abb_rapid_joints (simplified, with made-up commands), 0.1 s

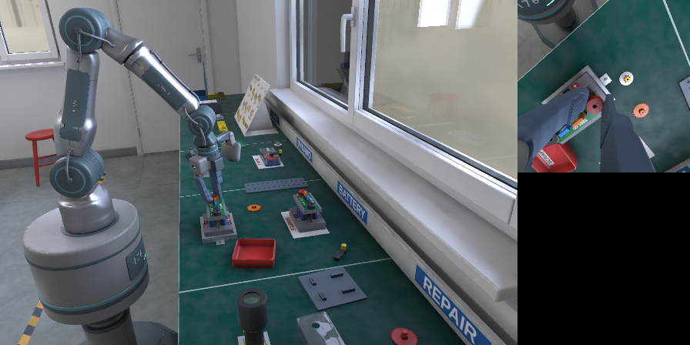R joints -7 10 130 6 36 43, 428 62 94, 6 7 -100, 65 76 9, 25. Torso joints 64. Base. Camera 647 -1026 629, -7 92 -39, 100 5 -5
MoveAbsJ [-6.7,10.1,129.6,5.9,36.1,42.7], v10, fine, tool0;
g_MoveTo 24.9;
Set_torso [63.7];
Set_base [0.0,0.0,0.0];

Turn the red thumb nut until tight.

MoveAbsJ [-7.0,10.1,129.7,4.2,35.4,57.8], v80, fine, tool0;
g_MoveTo 12.0;
Set_base [0.1,-0.2,0.0];
